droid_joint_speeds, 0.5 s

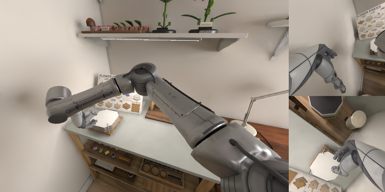R joints 100 22 -89 91 83 -87 -46, 670 18 144, 62 -59 -53, -34 40 -85, 23, tips 15 31 134, 26 70 135, 7 71 135, -11 44 71. L joints 101 84 -70 97 -89 80 -142, 604 304 378, 0 0 -100, -100 0 0, 104, tips 9 10 133, 25 -112 135, 6 -113 135, -11 -113 131. Torso joints 684. Base. Head -27 30. Camera 137 -37 557, 77 -39 -51, -45 -89 0

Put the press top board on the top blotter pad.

[-0.06, 0.62, 0.18, 0.35, 0.01, 0.20, 0.33, 0.75, 0.000, 0.000, 0.000, 0.000, 0.000, 0.000, 0.000, 0.000, 0.000, 0.000, 0.000, 0.000, -0.01, 0.01, 0.00, 0.00, 0.00, -0.01, 0.00, 0.00, 0.000, 0.000, 0.000, 0.000, 0.000, 0.000, 0.000, 0.000, 0.000, 0.000, 0.000, 0.000, 0.002, 0.000, 0.000, 0.000, 0.00, 0.00]
